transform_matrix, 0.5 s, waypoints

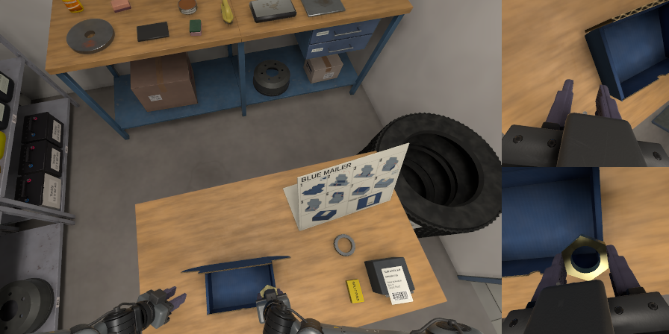R 103 -69 115, 17 6 -98, 32 -95 0, 56. L 76 231 139, 26 -37 -89, -32 -91 28, 34. Base. Camera 216 6 996, 36 4 -93, 11 -99 0
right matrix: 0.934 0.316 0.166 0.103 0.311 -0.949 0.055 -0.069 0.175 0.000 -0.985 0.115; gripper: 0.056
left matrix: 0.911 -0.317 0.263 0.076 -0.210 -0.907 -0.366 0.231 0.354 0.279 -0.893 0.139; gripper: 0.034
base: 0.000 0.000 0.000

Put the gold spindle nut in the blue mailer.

right matrix: 0.935 0.313 0.166 0.152 0.307 -0.950 0.058 0.037 0.176 -0.004 -0.984 0.075; gripper: 0.046
left matrix: 0.911 -0.317 0.262 0.076 -0.210 -0.906 -0.367 0.230 0.354 0.280 -0.893 0.139
